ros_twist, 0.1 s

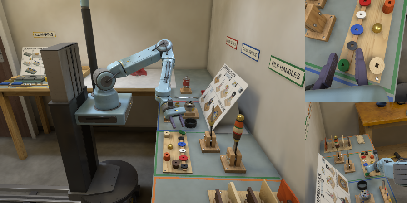R 467 -265 69, 31 -76 -58, -92 -38 0, 37. Base. Camera 419 -1148 592, -6 91 -41, 100 6 -2

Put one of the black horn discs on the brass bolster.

twist: {linear: {x: 0.001, y: -0.030, z: -0.038}, angular: {x: 0.00, y: 0.00, z: 0.00}}
gripper: {position: 0.037}
cmd_vel: {linear: {x: 0.000, y: 0.000}, angular: {z: 0.00}}
